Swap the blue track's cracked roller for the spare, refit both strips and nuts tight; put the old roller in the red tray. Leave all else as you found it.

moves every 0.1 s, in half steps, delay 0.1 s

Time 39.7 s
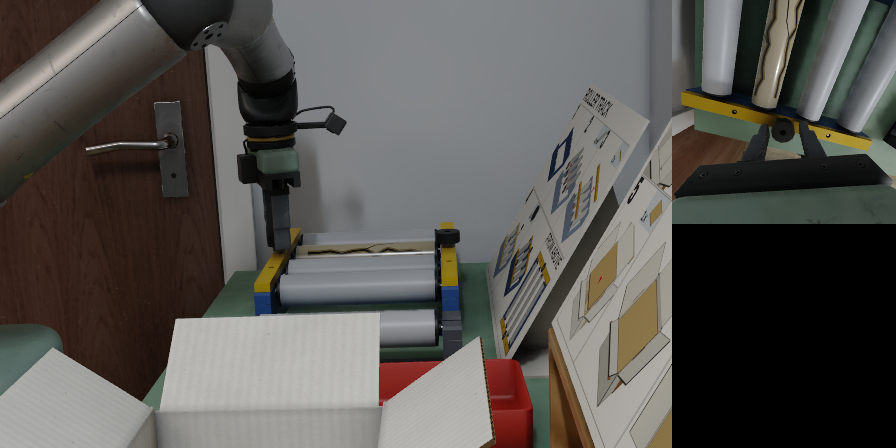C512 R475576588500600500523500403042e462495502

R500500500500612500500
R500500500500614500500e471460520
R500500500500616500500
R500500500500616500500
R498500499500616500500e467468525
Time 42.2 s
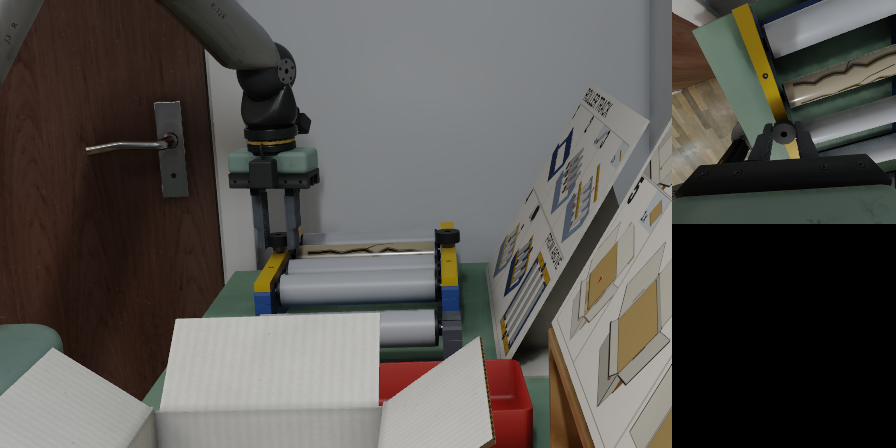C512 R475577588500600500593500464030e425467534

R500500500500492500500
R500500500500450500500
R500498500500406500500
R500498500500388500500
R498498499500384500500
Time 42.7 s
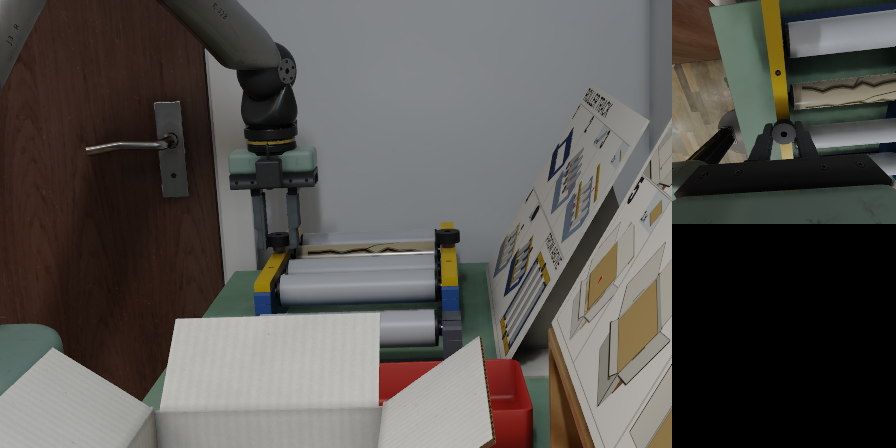C512 R475577588500600500600500499030e426467532

R498498499500384500500e522506476
R498498499500386500500
R498498499500384500500
R498496499500384500500
R496496499500384500500e526510472
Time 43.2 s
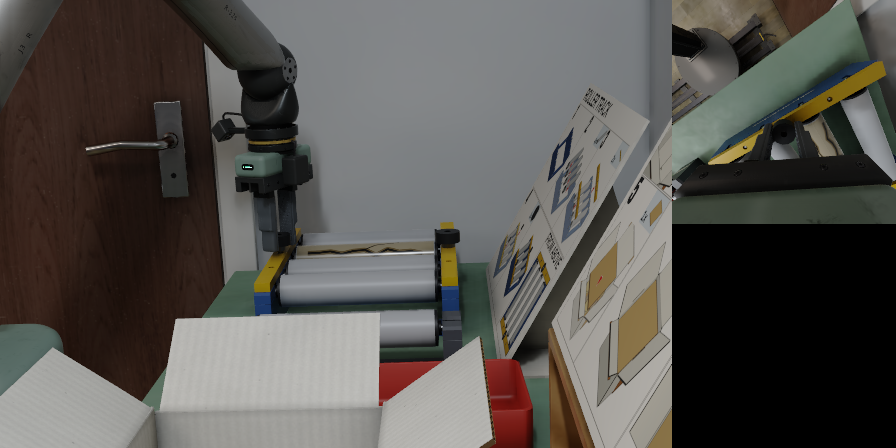C512 R475577589500600500545500589030e432469526

R496496499500384500500
R496496499500384500500
R496496499500384500500
R497496497500384500500e531518470
R497496497500386500500
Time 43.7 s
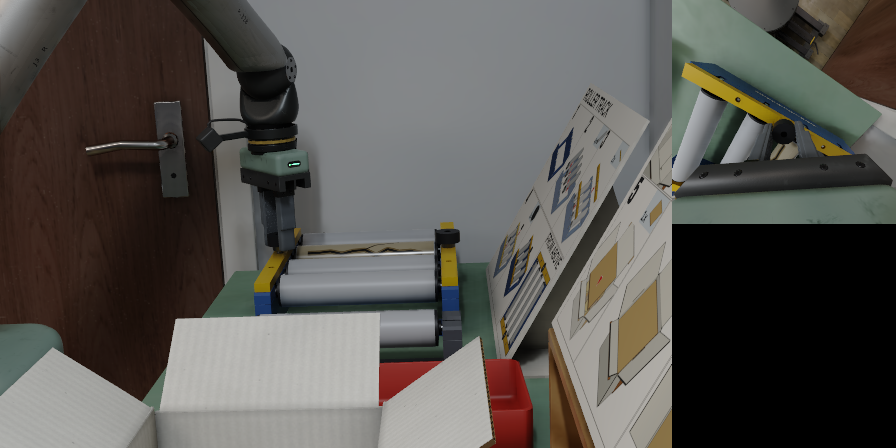C512 R475577589500600500440500580030e439473519

R497496497500386500500
R497494497500384500500
R497494497500384500500e536530467
R499494497500384500500
R499494497500384500500
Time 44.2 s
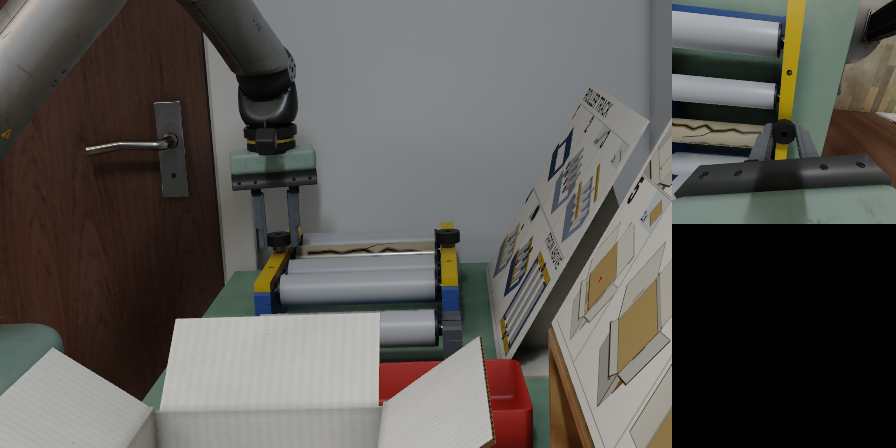C512 R475577589500600500402500482030e449480511

R499492497498392499500
R499490497498434499500
R501494498
hold
hold
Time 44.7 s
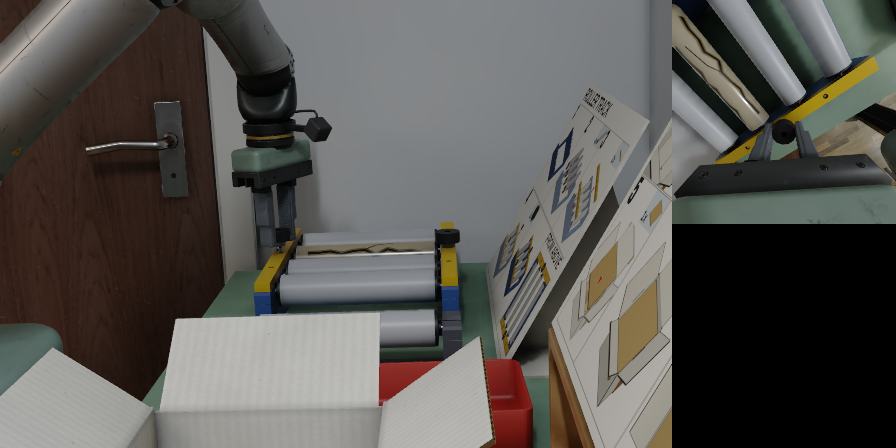C512 R475576588500600500440500420030e454485507

hold
R501476492500510500500e492492487
R503452476500524500500
R507458444500554500500
R511476418502584501500
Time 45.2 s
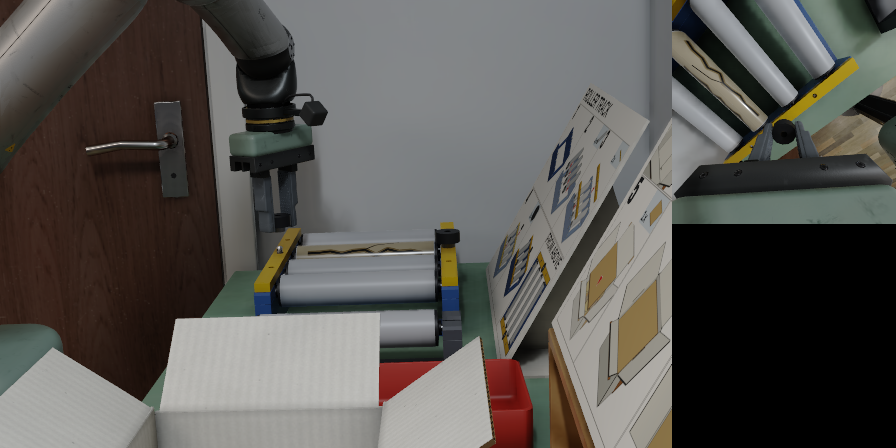C512 R476569584501600500429500430030e451482504

R514490404501598503500
R514498402499600502500e438456465
R514502404497600501500e437460474
R514502402498600499500e436462484
R514506402500600500500
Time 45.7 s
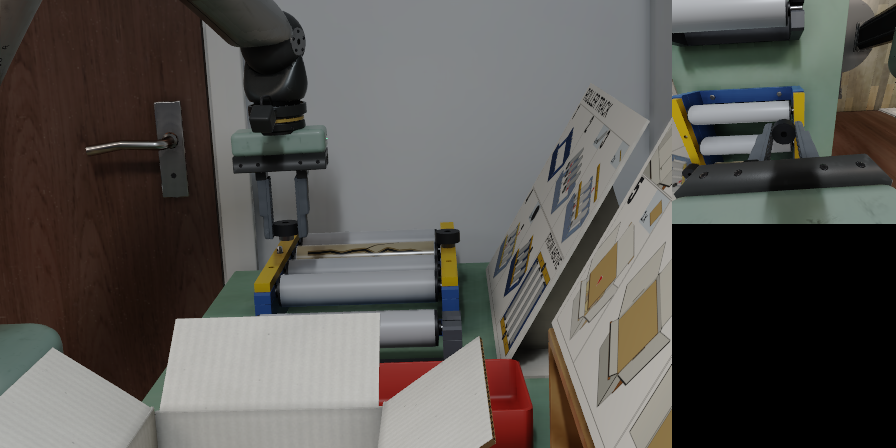C512 R480568558500600500401500517030e434469493

R513514406500598500500
R512536424500578500500
R508560448499554502500
R505578472499528502500
R501584492
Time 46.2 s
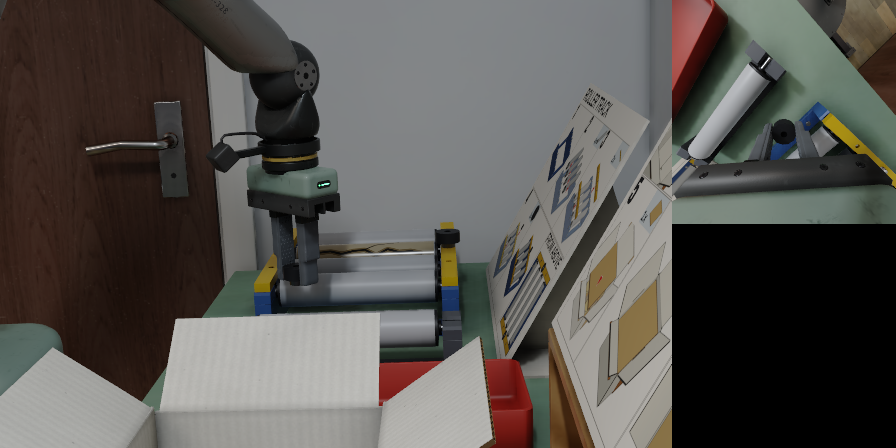C512 R483578538499600500437499578030e426465492

R499578502499500497500e550530501
R499566502
R500546500
R498526499
R498512499
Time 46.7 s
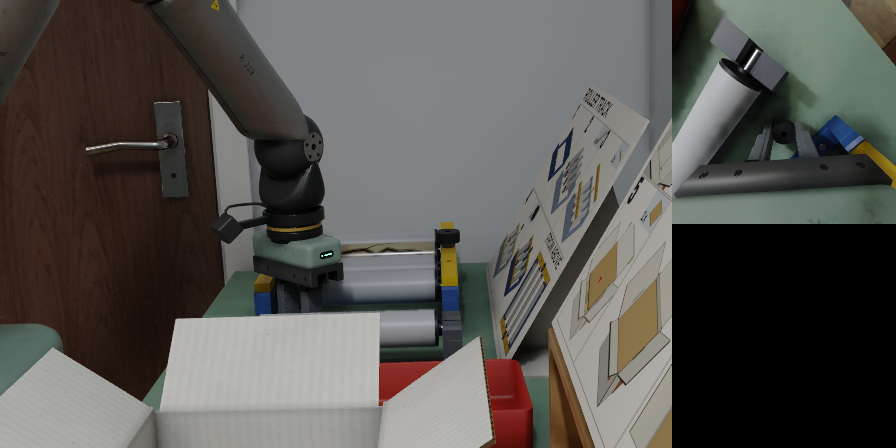C512 R483596537500600500438500579030e438472492

hold
R500502500
hold
R500502500500500500516
hold
hold
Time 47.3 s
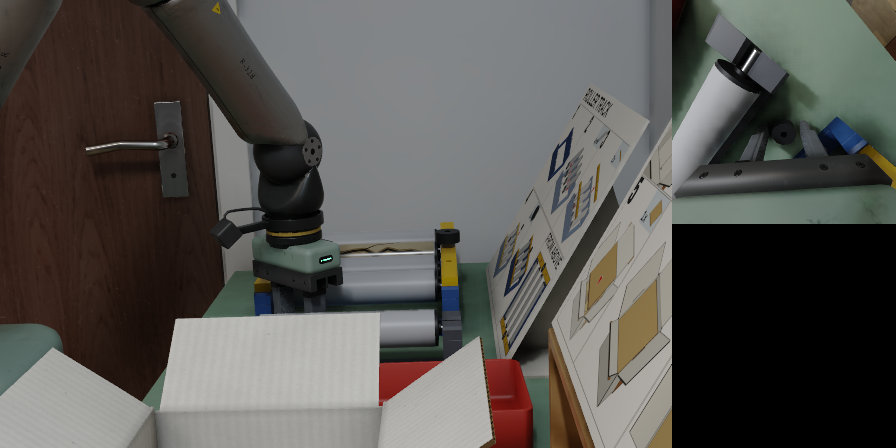C512 R483596537500600500438500579046e439472493

hold
R500494500
R500468500
R500440500
R500420500
R504410501500502500500
